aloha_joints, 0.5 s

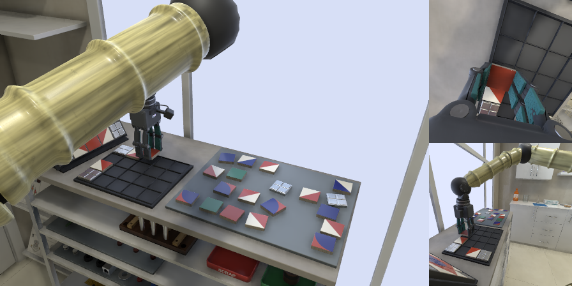R joints 111 34 45 86 -67 -60 -34, 846 -251 47, -1 0 -100, -95 30 1, 48. Torso joints 675. Camera -93 -598 630, 86 13 -50, 15 -99 1
[1.935, 0.586, 0.779, 1.494, -1.170, -1.052, -0.594, 0.42, 0.675]

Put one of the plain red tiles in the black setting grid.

[1.919, 0.586, 0.769, 1.496, -1.181, -1.017, -0.589, 0.37, 0.675]
